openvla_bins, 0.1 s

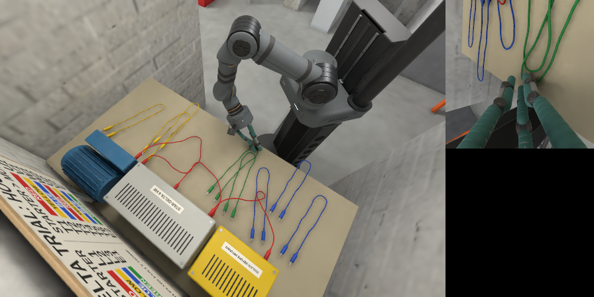R 157 -3 912, 51 75 42, -85 51 13, 18. Base. Camera 831, 3 -45 -90

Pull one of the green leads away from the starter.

128 129 129 128 128 128 0 128 128 128
